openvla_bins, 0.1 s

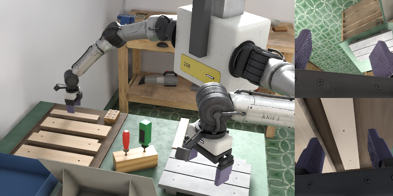R -394 48 1941, -2 87 50, 22 -48 85, 70. L 139 162 862, -2 87 50, -60 -41 69, 94. Base. Camera 1088, 2 -87 -50

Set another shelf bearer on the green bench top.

128 134 131 128 128 128 190 128 128 128 128 128 128 255 128 128 128
